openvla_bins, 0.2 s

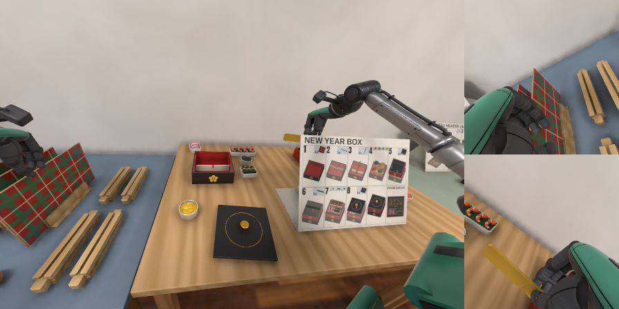R 302 -71 608, -10 81 58, -9 -58 81, 0, tips 15 39 124, 21 54 126, 5 53 125, -13 49 122, -28 51 109. L -491 34 383, -13 81 58, 40 57 -71, 18, tips 15 -31 124, 21 -64 126, 4 -63 125, -12 -64 122, -27 -66 109. Base. Head -31 21. Camera 434, 10 -85 -51

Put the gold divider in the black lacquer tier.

92 129 136 125 149 142 0 128 128 128 128 128 128 128 128 128 128 128 128 128 128 128 128 128 128 128 128 128 48 128 128 128 128 128 128 128 128 128 128 128 128 128 128 128 128 128 128 128 128
